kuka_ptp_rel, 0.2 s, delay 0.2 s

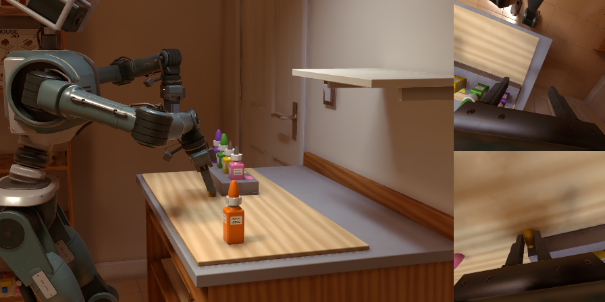R joints 75 30 -91 106 -123 79 -106, 477 -70 896, 34 5 -94, -10 99 1, 22. L joints 91 67 -78 123 -82 100 -107, 369 270 1049, 1 -1 -100, -28 96 -1, 80. Torso joints 415. Base. Camera 358 -1782 1320, 9 98 -18, 100 -10 0

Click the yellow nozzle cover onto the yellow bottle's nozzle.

R: PTP_REL {A1 2.32, A2 0.11, A3 1.57, A4 1.03, A5 2.75, A6 2.22, A7 -0.31}
R: GRIP(14.2)
